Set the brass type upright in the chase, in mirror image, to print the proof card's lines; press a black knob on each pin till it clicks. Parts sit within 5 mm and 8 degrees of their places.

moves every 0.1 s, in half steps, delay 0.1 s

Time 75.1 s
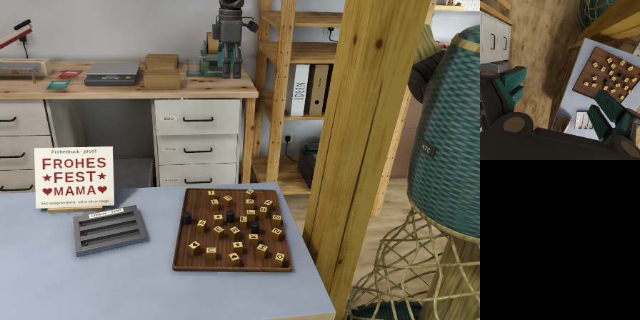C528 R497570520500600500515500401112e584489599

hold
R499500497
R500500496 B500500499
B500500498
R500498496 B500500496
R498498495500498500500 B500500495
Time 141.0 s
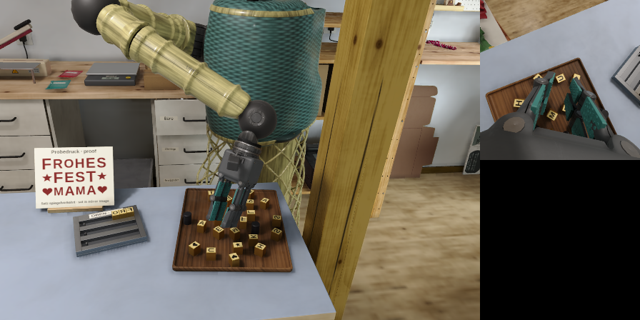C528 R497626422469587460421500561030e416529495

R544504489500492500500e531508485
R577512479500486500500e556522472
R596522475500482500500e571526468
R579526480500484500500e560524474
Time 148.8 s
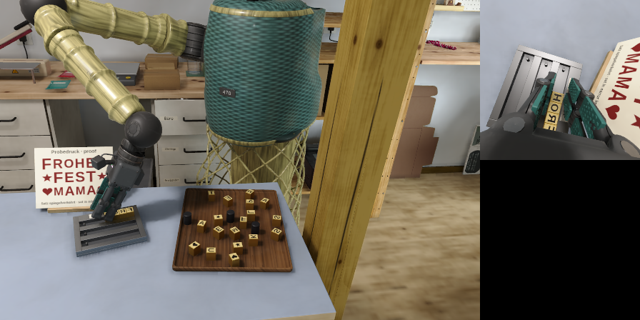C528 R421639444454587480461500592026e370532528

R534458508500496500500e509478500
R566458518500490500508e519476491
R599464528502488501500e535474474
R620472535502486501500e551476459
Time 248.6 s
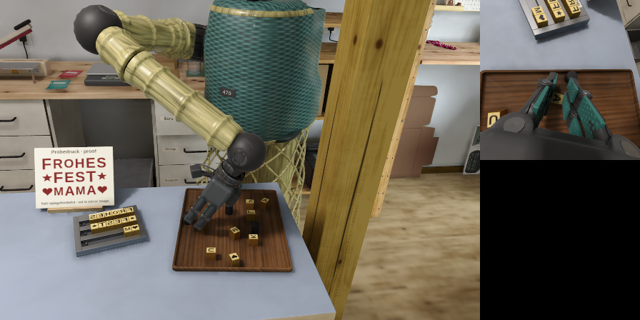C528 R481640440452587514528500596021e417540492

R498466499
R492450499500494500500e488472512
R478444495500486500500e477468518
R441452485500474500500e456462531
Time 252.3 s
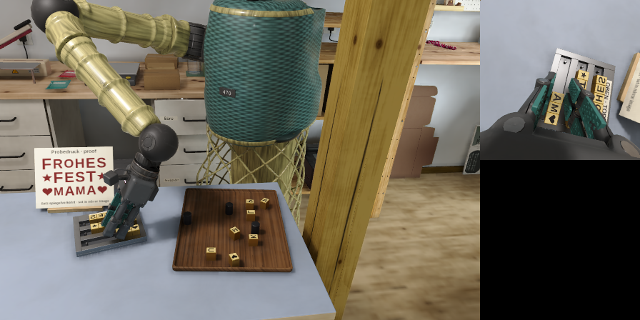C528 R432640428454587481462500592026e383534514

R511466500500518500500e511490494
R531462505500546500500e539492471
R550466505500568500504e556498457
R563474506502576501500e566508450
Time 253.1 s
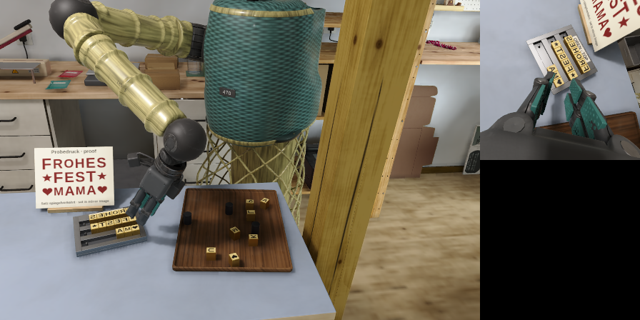C528 R453629431456587523546500589030e402537500

R568492508502576501500e558490473
R571492507500576500500e545498478
R571494507500576500500e527512483
R569498506500576500500e516514489
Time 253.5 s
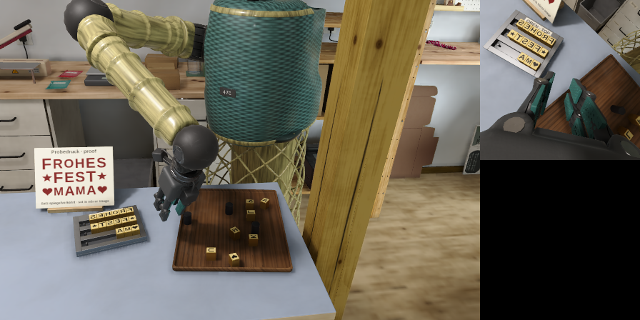C528 R469627432475587544587500549030e412537495

R569498506500576500500e504514495
R571498507501578498500e494514499
R571498507499578497500e488508503
R569500506498576499500e484502506
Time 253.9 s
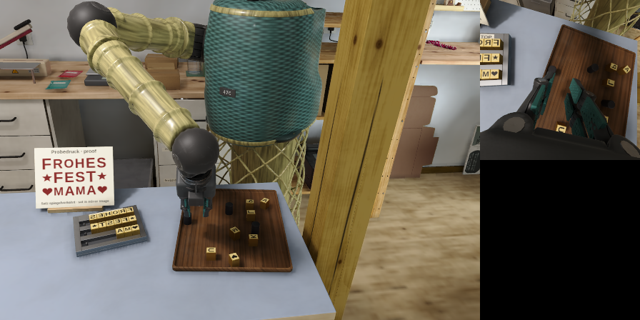C528 R484627433503587550600500493030e412539494

R571502507500576500500e481498509
R572504505501576498500e477496512
R568510504499576497500e477490514
R564514504499574497500e478482516
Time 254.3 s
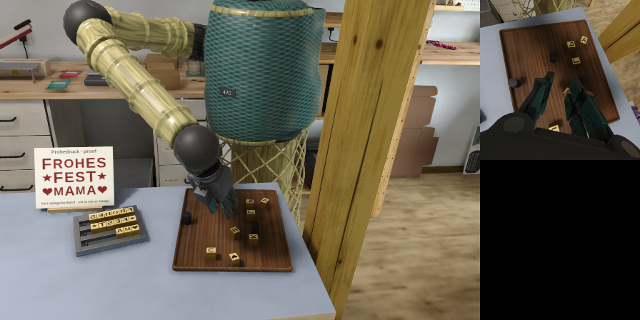C528 R500628434529587541581501441030e409537496

R549516504498558499500e484486512
R525520502498532499500e489500506
R508518501499514497500e492504503
R500512500e495502502
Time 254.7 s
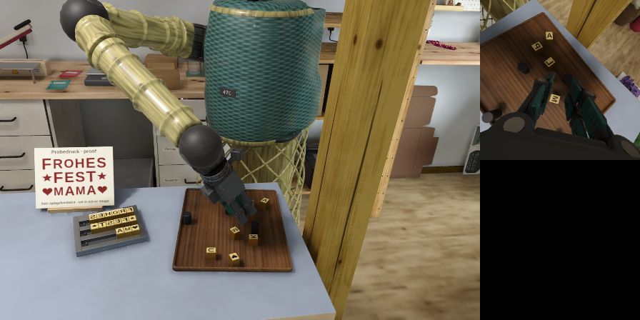C528 R507632435540586531560501420030e407536497

Re497502501
hold
hold
hold
R499510497499502502500
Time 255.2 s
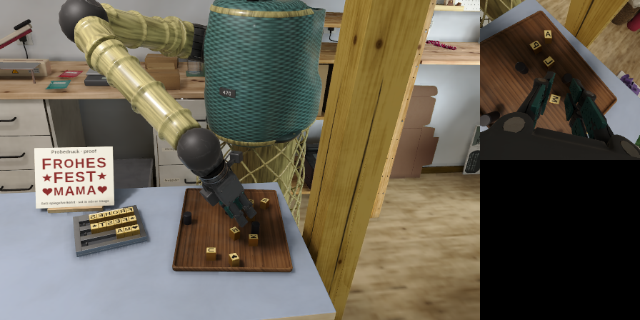C528 R507632435540586530560500420030e407536497

R497520497
R497526497500502500500
R499530497
R500526500e498522495
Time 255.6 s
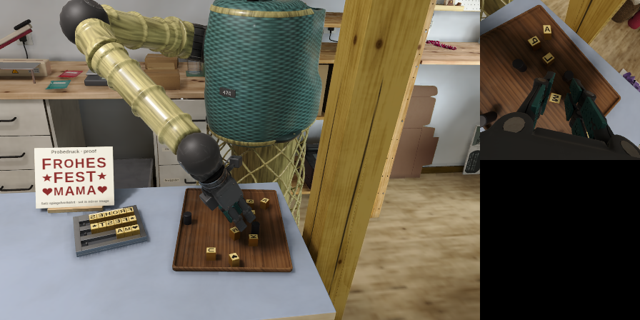C528 R506637434540587530559500419030e408538496

R500518500
R499510502
R499504502
hold
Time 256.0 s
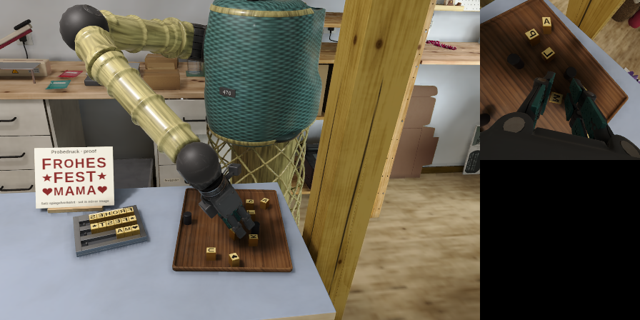C528 R506640434540587530559500419030e407541496

R501498498500500500470
hold
R500500500
hold
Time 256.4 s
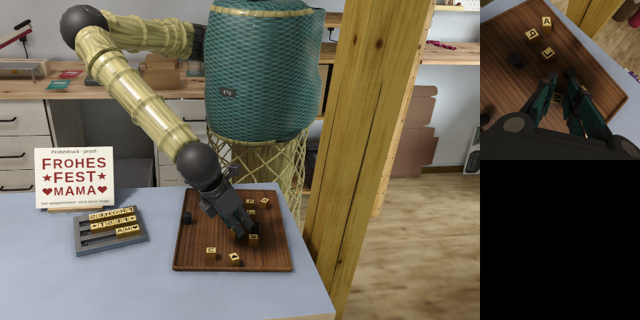C528 R506640434540587530559500419021e407541496

hold
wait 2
R500482500
R497464501500496500500
R489452500500480500500
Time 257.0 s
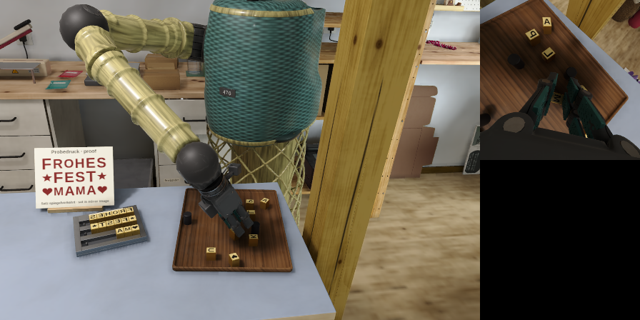C528 R506636434540587530560500420021e407538497

R476452500500462500500e504494500
R453460497500442500500e510506493
R434472495500426500500e516512489
R426482494500420500500e521510487
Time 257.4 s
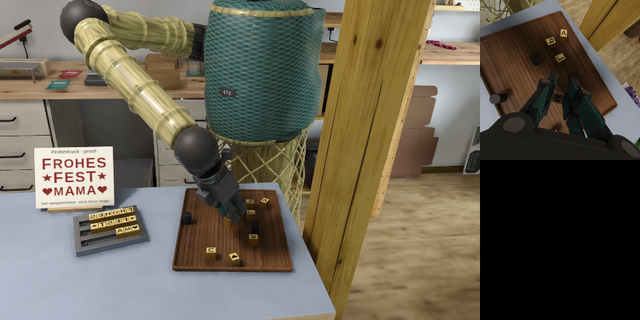C528 R498628434529587541582499443021e409539496

R424488493501420503500e523506488
R423492492501418503500e518500493
R422494494499418502500e516492494
R422496494499418502500e507490499
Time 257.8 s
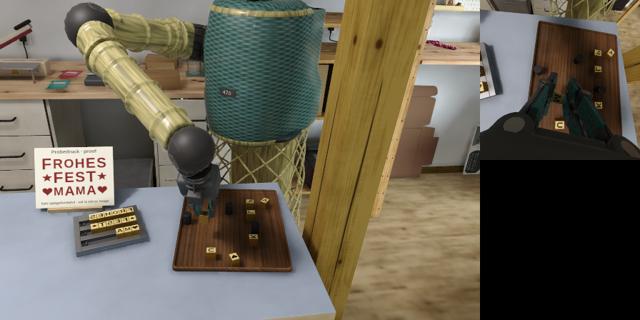C528 R482626432501587550600499500021e412539494

R423496492499418502500e501486503
R421498491499418502500e492482508
R421498491499420502500e480478515
R421498491500420500500e471476520
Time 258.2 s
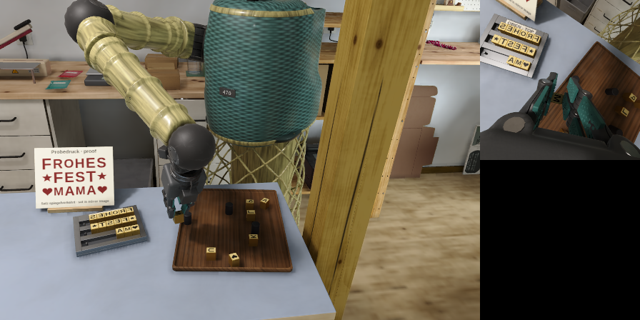C528 R465625431472587541583500556021e409535496

R421500491500418500500e465472526
R422504490499418502500e457470534
R423504490499418502500e448476538
R425504491500420500500e439480545
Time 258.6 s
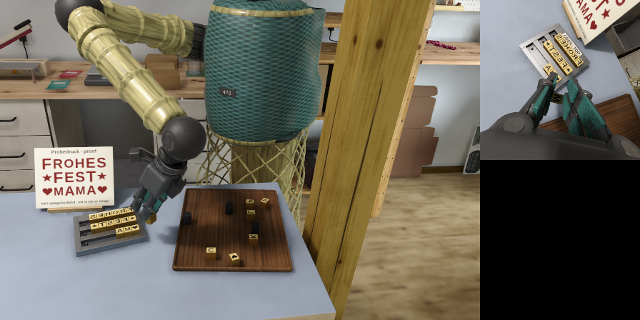C528 R447626429453587518536500593021e400530503

R425506491500420500500e434480552
R430510491500422500500e429486556
R438516492500428500500e432496555
R460522496498452499500
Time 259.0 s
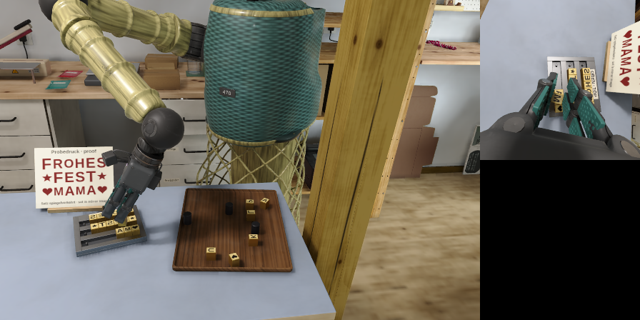C528 R432628427451586489477499597021e385527515

R485522500498478499500
R498514499500492500500
R501506498
hold
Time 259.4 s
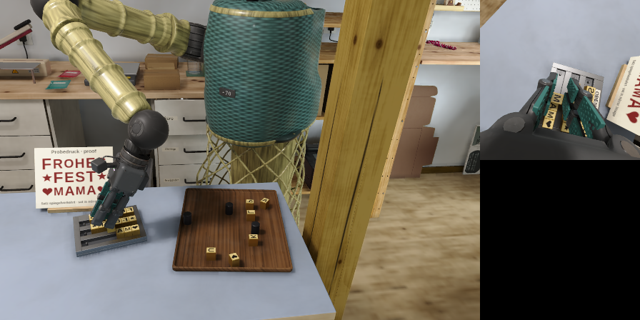C528 R428632426454587480461500592021e383528517

R499500502500500500500
hold
hold
R501506498
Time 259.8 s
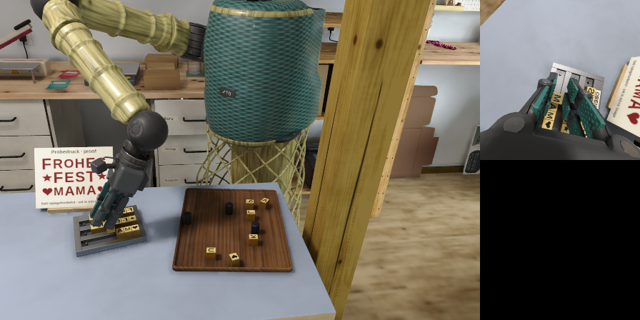C528 R428632426454587481461500592021e383528517

R501514498
R502520501
R502522501e498516495
R504520502e498516495
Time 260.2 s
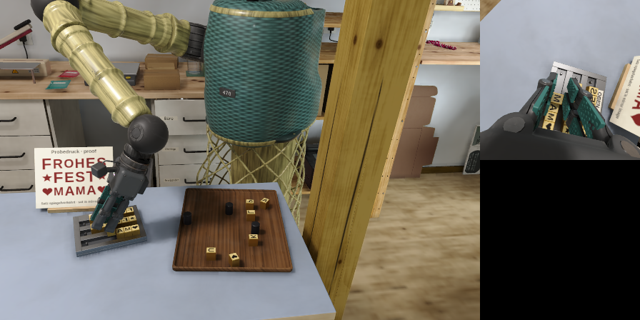C528 R428635426454587481461500592021e383530516

R504518502e501514494
R504514502
R502512501
R502506501
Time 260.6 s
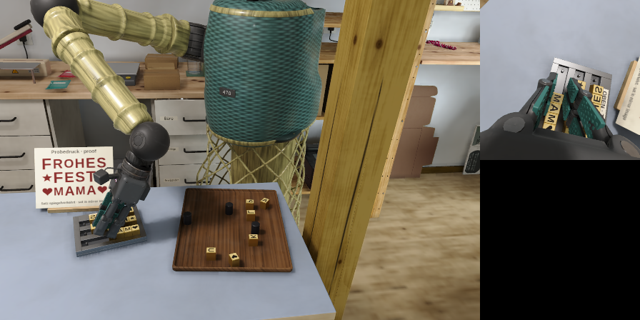C528 R428639426454586480461500592021e383532515

R502504501
hold
hold
R502502501501500498510
R502502501501500498505
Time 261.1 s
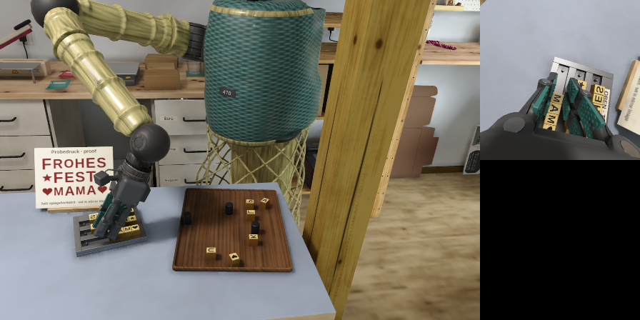C528 R428639426454587480461500592022e383532515

hold
hold
hold
hold
R500492500
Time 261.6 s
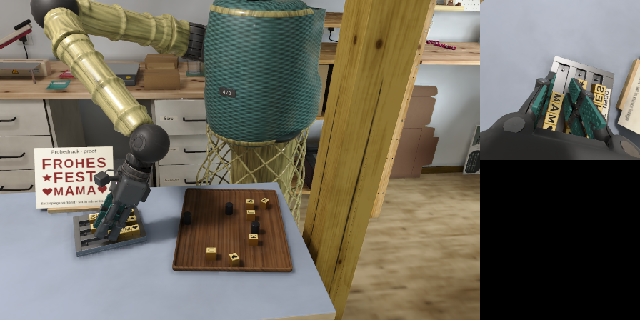C528 R428640426454587481461500592026e383533515

R502478501
R516466507502506496500
R542462518506514487500e498494504
R572464530508522477500e497502501
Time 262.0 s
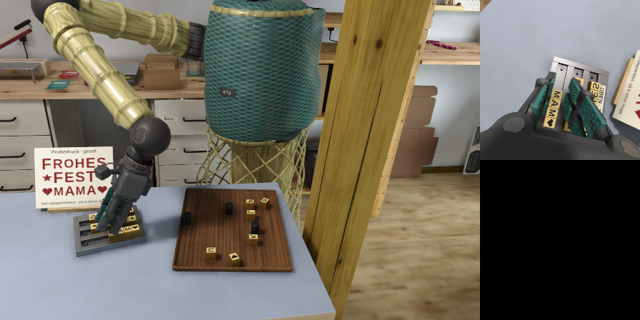C528 R433634428457589484466500594026e383530516

R599472543509530469500e505506493
R618478550509532465500e503512493
R624484552508534462500e499522493
R624488552506534461500e496526494
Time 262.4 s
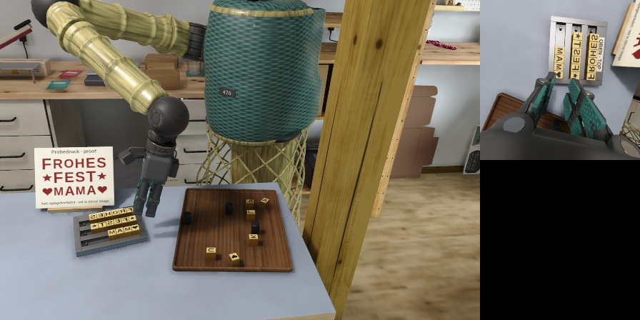C528 R456628438479598497488501599026e383532514

R624492552504534460500e493530495
R626492551500536461500e491532496
R628494552498536460500e490530498
R625498553495534461500e493530497
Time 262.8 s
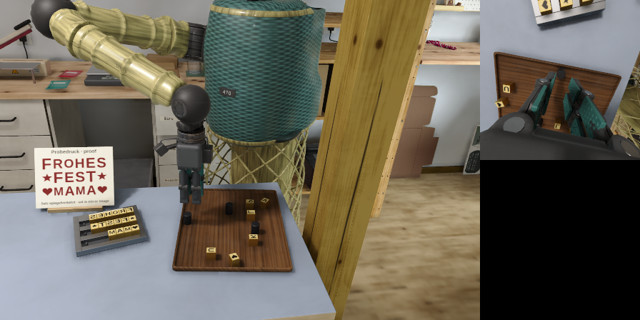C528 R483627449506600498514501599026e383538513

R624500552494534460500e496534494
R626500551491534461500e500530491
R626504551488534462500e509530484
R615508546487532466500e513534480
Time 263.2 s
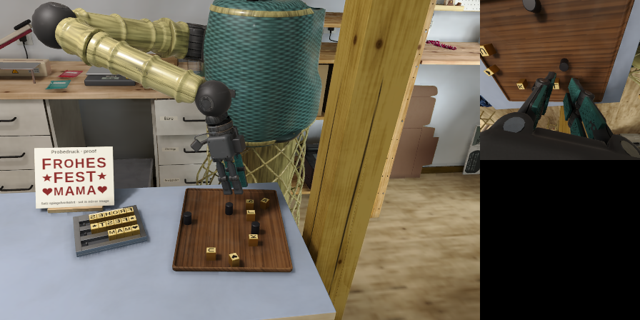C528 R513628461533593484542501591026e384543510

R594512539487526470500
R566516529492518479500
R533520514497510488500
R511516505
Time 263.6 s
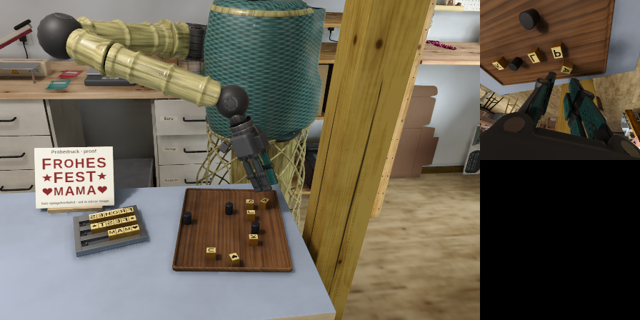C528 R525631465542587475552500585026e388549506

R504510502499500497500
R502504501
hold
R500502500
